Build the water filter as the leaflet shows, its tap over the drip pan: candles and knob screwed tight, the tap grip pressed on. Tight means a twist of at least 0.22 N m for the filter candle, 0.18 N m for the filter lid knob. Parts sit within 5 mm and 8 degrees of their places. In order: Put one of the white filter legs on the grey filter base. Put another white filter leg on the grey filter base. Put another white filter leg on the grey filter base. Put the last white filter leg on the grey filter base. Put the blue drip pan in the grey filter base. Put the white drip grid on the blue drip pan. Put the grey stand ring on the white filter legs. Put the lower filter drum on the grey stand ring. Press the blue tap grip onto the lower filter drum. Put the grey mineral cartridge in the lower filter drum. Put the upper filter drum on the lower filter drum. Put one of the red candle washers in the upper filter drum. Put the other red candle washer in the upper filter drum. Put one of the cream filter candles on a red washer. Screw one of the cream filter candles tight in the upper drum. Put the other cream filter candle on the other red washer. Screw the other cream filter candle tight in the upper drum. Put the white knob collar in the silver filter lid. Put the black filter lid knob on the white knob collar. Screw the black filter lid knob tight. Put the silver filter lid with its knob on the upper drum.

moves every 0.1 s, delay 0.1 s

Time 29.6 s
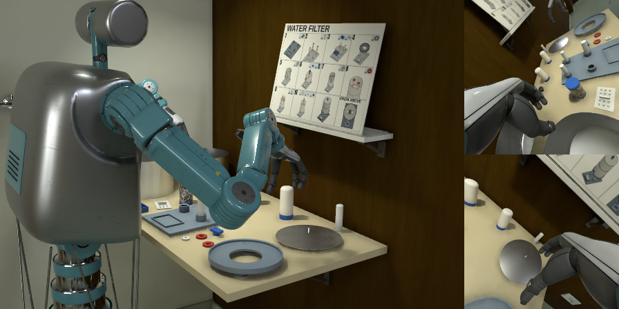C513 R536611616497600506585499552079t515498625i524591626m506595625e500597538 L444609743500600500405500530036t515479625i524427625m506427626e357568725

R519510520507518502500t500503498i500489500m500488500
R520510519507518501500t500507499i500496500m500489500
R521509519507518500500t500510500i500496500m501495500
R521509518506518499500t500511500m501496500
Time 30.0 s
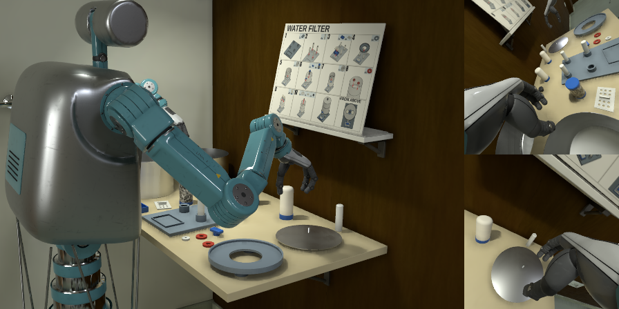C513 R544615625497599517596499528058t515506624i524578626m506580625e499601548 L444609743500600500405500530036t515479625i524427625m506427626e357568725

R522509517506518499500i500493499m500495499
R523509516507517498500t499500500i500499500m500498500
R523509515507518498500t500500499
R523509515507518498500t500501500
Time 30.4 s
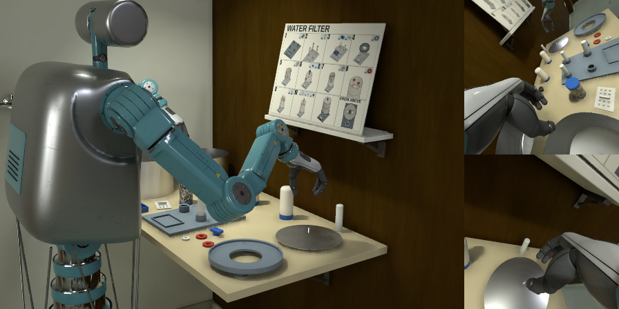C513 R554619633503596526600497501044t515516625i524574625m506575625e498602559 L444609743500600500405500530036t515479625i524427625m506427626e357568725

R524508515507518498500
R524508515507518498500e500494524
R524508515507518498500t500501500
R524508515507518497500
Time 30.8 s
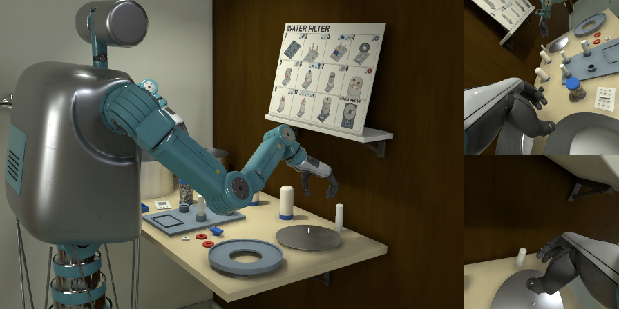C513 R564623640513593534597496474044t515517624i524576626m507576625e497601570 L444609743500600500405500530036t515479625i524427625m506427626e357568725

R523508515507518497500
R523508515506517498500
R520507514506515499500
R517506511505513498500
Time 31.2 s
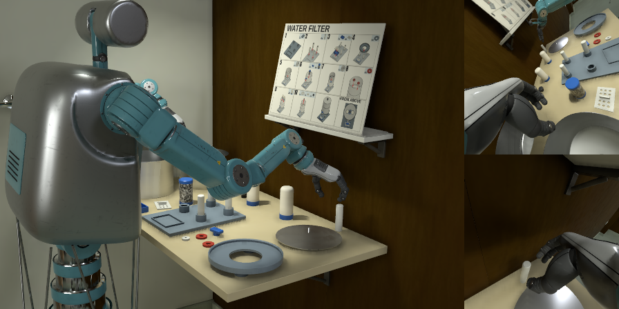C513 R575626646524589538587498450044t515517624i524576626m507576625e497595583 L444609743500600500405500530036t515479625i524427625m506427626e357568725

R513504507504510498500
R508502505502506499500
R504501503501503500500
hold
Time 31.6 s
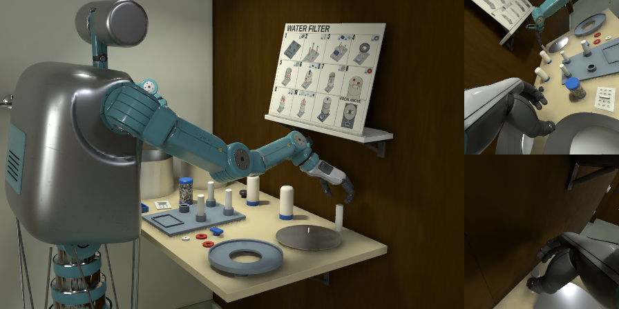C513 R581628650531587539578499438044t515517624i524576626m507576625e497587592 L444609743500600500405500530036t515479625i524427625m506427626e357568725

hold
hold
hold
R502509498t500505500i500494500m500495500
R504517497
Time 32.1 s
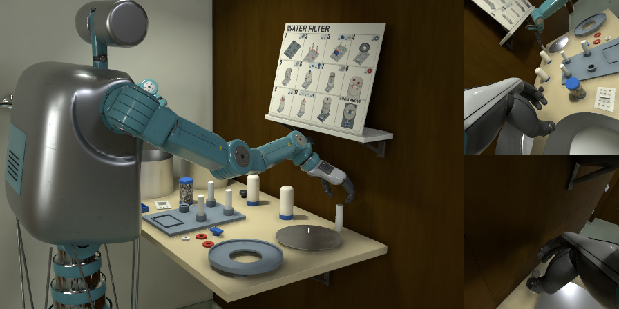C513 R581628651532587539578500437044t515517624i524576626m507576625e497587593 L444609743500600499405500530036t515479625i524427625m506427626e357568725

R504519499i500494500m500495500
R502518500t500504500i500494500m500495500
R500515500t500504500i500494500m500495500
R500512500t500504500i500494500m500495500
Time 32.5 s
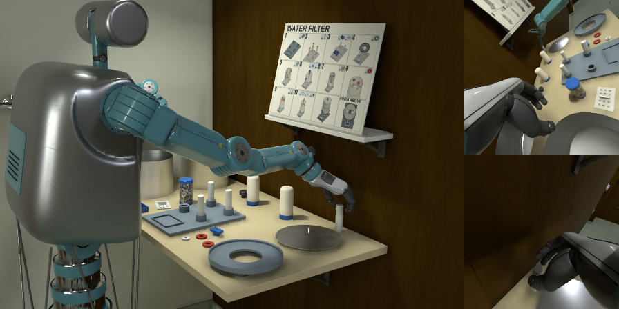C513 R582637650531587539578500437031t515523624i524568626m507569625e497585595 L444609743500600499405500530036t515479625i524427625m506427626e357568725

R500506500t500504500i500494500m500495500
Rt500504500i500494500m500495500
Rt500505500i500494500m500495500e503499497
Rt500505500i500493500m500495500
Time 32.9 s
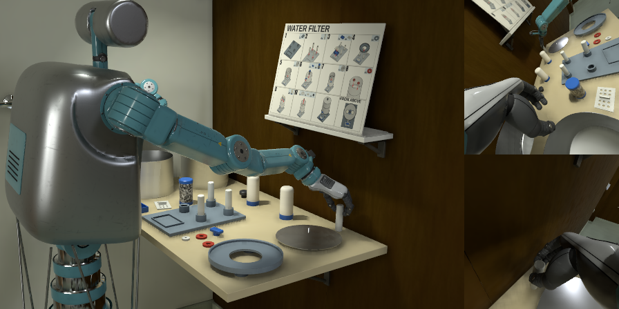C513 R582639650531587539578500437020t516527624i524561626m507563625e497584596 L444609743500600499405500530036t515479625i524427625m506427626e357568725

Rt499500500i500493500m500497500
R500500500t500502499i500498499m500499499
Rt500507498i499498498m500497498
Rt501512497i499498498m500496498
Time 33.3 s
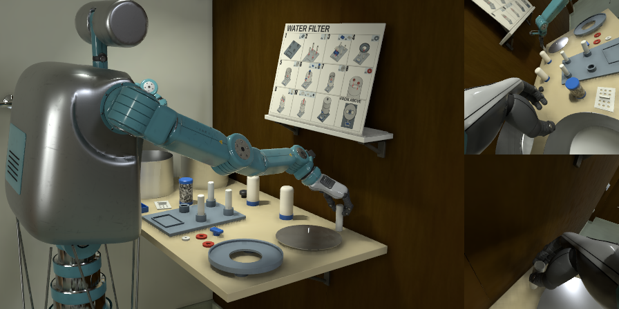C513 R582639650532587539578500437016t515527625i524556626m507561625e497584595 L444609743500600499405500530036t515479625i524427625m506427626e357568725

Ri499497499
Ri499496499
R500498500m499495498
R498487501
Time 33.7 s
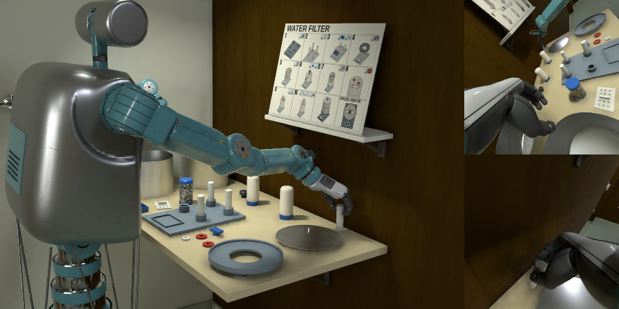C513 R582639650531587539578500437014t515530624i524557625m507561625e498584595 L444609743500600499405500530036t515479625i524427625m506427626e357568725

R493475501500498500500t501510498
R481471503501495500500
R467474505500492500500i499495498m500494497
R457481507500489500500
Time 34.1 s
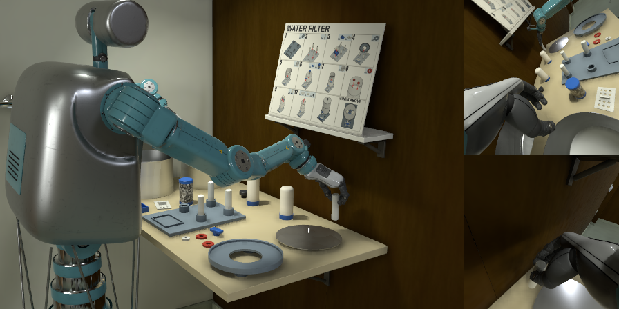C513 R577629651530586541581500441014t516530624i524556625m506561625e498590589 L444609743500600499405500530036t515479625i524427625m506427626e357568725

R451487508500488500500m500494498
R449490508500487501500t501511497
R449490508500487501500e490518484
R449490508499487500500e496511484
